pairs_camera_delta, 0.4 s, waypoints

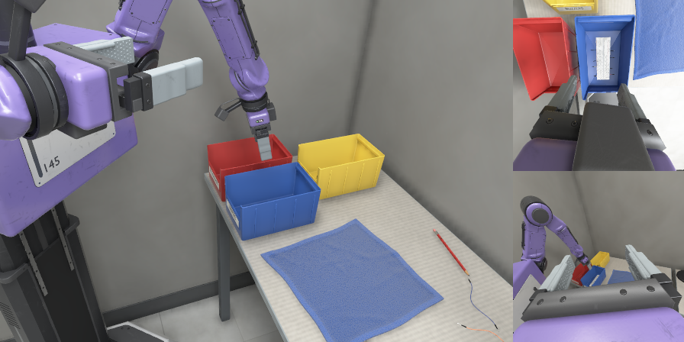R -108 -117 433, 57 -39 72, 82 35 -46, 94. L 17 -67 1075, 16 76 63, 17 61 -78, 77. Camera 801, 4 -82 -57

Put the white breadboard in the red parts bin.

R: position x=+0 y=+0 z=+0 | L: position x=-3 y=+83 z=+35 rotation rx=-1.1 ry=-6.7 rz=-10.7
